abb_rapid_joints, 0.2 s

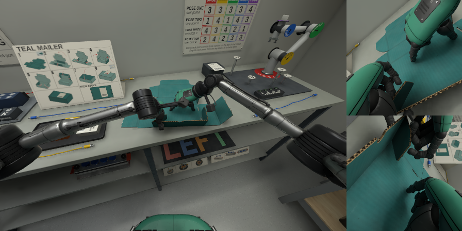R joints 71 32 -61 82 83 -61 -58, 600 -44 13, 32 2 -95, -1 100 1, 73, tips 15 -14 122, 15 105 124, 6 43 74, -10 40 65, -21 39 59. L joints 73 38 -73 119 34 -88 80, 498 49 37, 4 -9 -100, -100 -9 -3, 30, tips 16 -16 107, 16 -79 107, 6 -43 76, -9 -40 65, -22 -39 59. Torso joints 205. Base. Head 0 36. Camera 158 0 415, 70 0 -71, 0 -100 0
T_ROB_R: MoveAbsJ [70.6,31.5,-60.8,82.1,82.7,-61.0,-58.1], vmax, fine, tool0;
T_ROB_R: g_MoveTo 73.5;
T_ROB_R: Set_thumb [14.8,-14.4,122.2];
T_ROB_R: Set_index [15.4,104.8,123.8];
T_ROB_R: Set_middle [6.2,43.3,74.4];
T_ROB_R: Set_ring [-9.6,39.6,65.5];
T_ROB_R: Set_little [-21.3,39.1,59.3];
T_ROB_L: MoveAbsJ [73.2,38.4,-72.7,119.4,34.4,-88.2,80.2], vmax, fine, tool0;
T_ROB_L: g_MoveTo 29.9;
T_ROB_L: Set_thumb [16.4,-15.9,106.9];
T_ROB_L: Set_index [16.1,-78.5,107.3];
T_ROB_L: Set_middle [6.2,-43.1,75.5];
T_ROB_L: Set_ring [-9.5,-39.8,65.5];
T_ROB_L: Set_little [-21.6,-39.4,59.1];
Set_torso [205.4];
Set_base [0.0,0.0,0.0];
Set_head [0.0,35.6];

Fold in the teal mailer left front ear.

T_ROB_R: MoveAbsJ [69.7,31.0,-61.3,80.2,82.9,-60.6,-59.3], vmax, fine, tool0;
T_ROB_R: g_MoveTo 58.2;
T_ROB_R: Set_thumb [24.2,0.3,126.1];
T_ROB_R: Set_index [19.4,91.2,127.4];
T_ROB_R: Set_middle [6.2,43.1,74.2];
T_ROB_R: Set_little [-21.2,39.3,59.1];
T_ROB_L: MoveAbsJ [73.9,39.6,-71.3,118.4,36.3,-87.4,78.1], vmax, fine, tool0;
T_ROB_L: g_MoveTo 29.2;
T_ROB_L: Set_thumb [15.7,-15.3,107.1];
T_ROB_L: Set_index [15.8,-78.2,107.2];
T_ROB_L: Set_middle [6.2,-43.0,74.4];
T_ROB_L: Set_ring [-9.5,-39.9,64.9];
T_ROB_L: Set_little [-21.4,-39.3,58.8];
Set_torso [204.5];
